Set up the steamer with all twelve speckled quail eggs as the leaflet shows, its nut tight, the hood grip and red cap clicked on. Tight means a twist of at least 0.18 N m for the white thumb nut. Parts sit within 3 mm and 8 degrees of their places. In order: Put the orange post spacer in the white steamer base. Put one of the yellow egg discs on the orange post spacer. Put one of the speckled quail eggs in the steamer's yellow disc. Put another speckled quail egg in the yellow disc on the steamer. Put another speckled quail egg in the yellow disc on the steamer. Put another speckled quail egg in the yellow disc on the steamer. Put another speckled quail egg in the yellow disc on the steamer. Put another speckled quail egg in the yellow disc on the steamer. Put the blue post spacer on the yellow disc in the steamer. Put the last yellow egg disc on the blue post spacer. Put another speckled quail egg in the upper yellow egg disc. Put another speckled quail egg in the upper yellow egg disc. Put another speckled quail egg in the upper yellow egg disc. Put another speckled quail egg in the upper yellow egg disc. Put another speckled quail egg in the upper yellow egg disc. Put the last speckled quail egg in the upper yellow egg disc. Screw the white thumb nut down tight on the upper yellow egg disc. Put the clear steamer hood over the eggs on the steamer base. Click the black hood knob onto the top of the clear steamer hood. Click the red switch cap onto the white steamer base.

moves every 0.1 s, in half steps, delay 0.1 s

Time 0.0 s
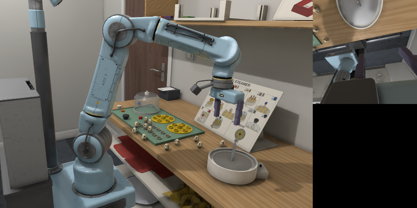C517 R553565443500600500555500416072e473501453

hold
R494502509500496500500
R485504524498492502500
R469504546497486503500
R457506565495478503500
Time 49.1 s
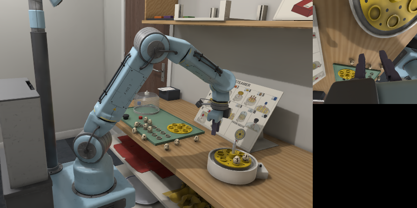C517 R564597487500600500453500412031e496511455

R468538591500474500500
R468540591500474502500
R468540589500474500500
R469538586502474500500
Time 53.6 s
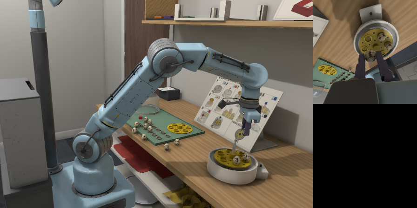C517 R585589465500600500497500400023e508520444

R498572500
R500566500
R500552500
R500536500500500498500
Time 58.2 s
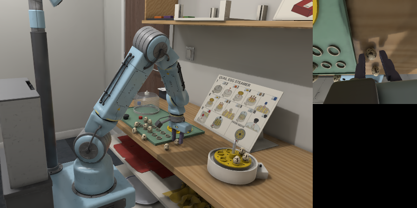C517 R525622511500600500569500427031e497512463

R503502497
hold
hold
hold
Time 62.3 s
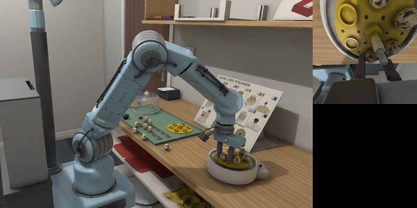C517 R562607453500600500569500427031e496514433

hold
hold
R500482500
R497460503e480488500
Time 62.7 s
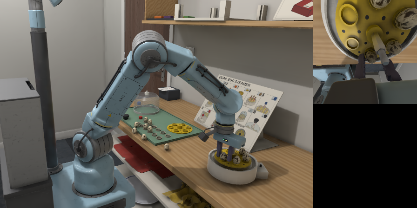C517 R562607453499600500569500427031e496514433

R483444514500502500500
R465444530500504500500
R443468551500508500500
R430500564500510500500
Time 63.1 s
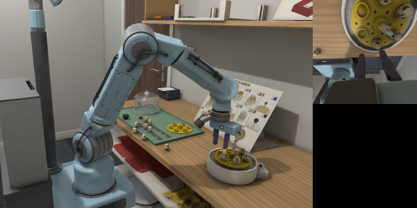C517 R557596458500600500567500426031e489509436

R423518570500510500500
R421520570500510500500
R421520570500510500500
R421520570500510500500
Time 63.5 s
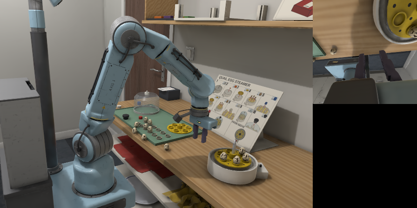C517 R540599473500600500561500421031e479504445

R424520567500512502500
R421520570500512502500
R423520570500510500500e479494525
R423520570500510500500e482496522
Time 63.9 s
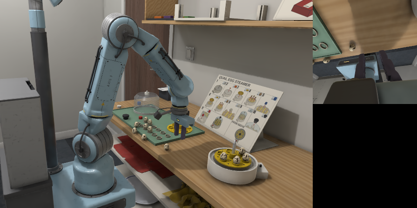C517 R523604489500600500554500416031e471501454

R423522570500510500500
R423520570500510500500
R423520570500510502500
R423520570500510502500
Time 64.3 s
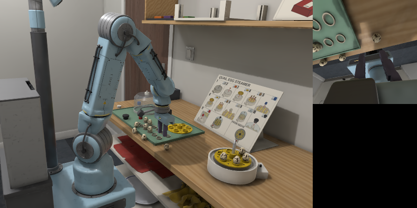C517 R506608504500600499547499412031e468500459

R428520566502508500500
R433518559502508500500
R447514548500508502500
R466508532
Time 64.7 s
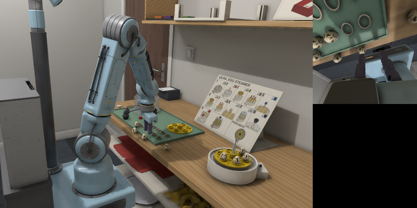C517 R491612518500600500541500409031e471501466

R485504516
R497502505
hold
R500500500
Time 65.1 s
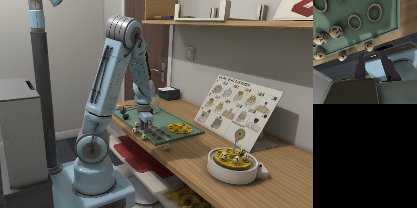C517 R488613521500600500540500408031e472502469

hold
R500506502500492500500
R500514502500482500500e523506503
R500524502500476500500e534512507
R498532500500478500500e538514514
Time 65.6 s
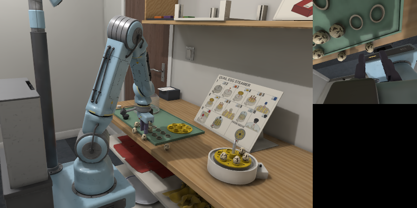C517 R488615521500600500546500411031e475503469

R498536500500486500500
R500530500500496500490
R502516500
R502506498
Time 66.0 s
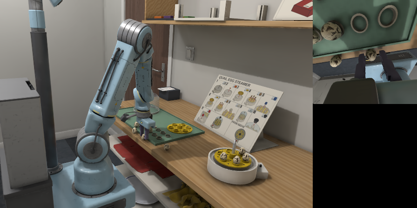C517 R488622522500600500555500417029e482506473

hold
R502500498
hold
hold
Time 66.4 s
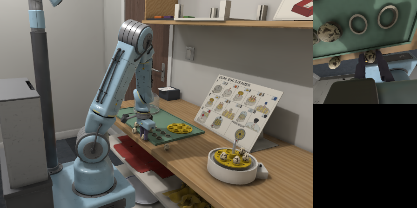C517 R488622521500600500555500417023e482506473

hold
R500482500
R503462497500502500500
R529454484502514500500
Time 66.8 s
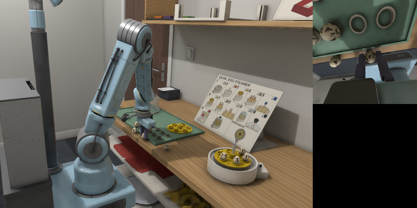C517 R488620521500600500555500416023e481505472

R559456469500528500500
R577462457500536500500
R588468451500540500500
R591472450500542500500
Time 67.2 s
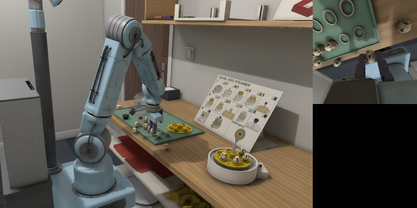C517 R501611514500600500536500407023e473502464

R593472447500544500500
R591472448500544500500
R590472450498544500500e524506477
R591472450498544500500
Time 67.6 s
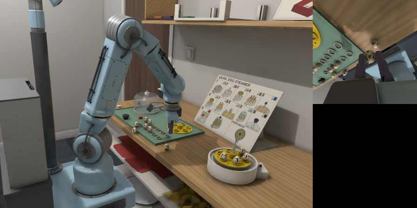C517 R521604502500600501504501400023e474502459

R591472448500544498500
R591472448500544498500
R591472448500544500500
R591474450500544500500
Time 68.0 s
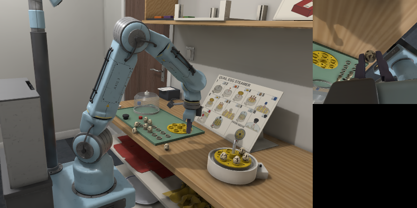C517 R541598491500600500471500404023e480504455

R591474450500542500500
R591472450500542500500e549522481
R590472450500542500500e549524481
R586474451498542498500e548526486
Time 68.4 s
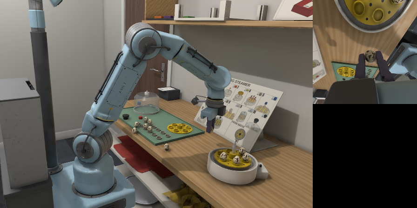C517 R560592479499600501442500419023e490508451

R580476454498538498500
R562482466500530500500
R541488479502520500500
R520494490
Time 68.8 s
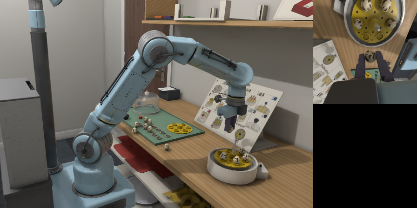C517 R576587470499600500423500436023e500514449

hold
hold
hold
R500516498
R500536500
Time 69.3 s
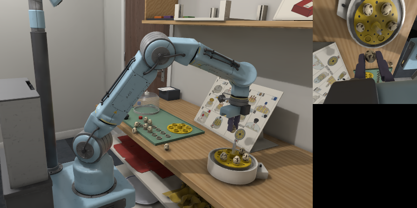C517 R577587470500600500422500438023e501514448

R500558500
R500570500
R500566500
R500554500
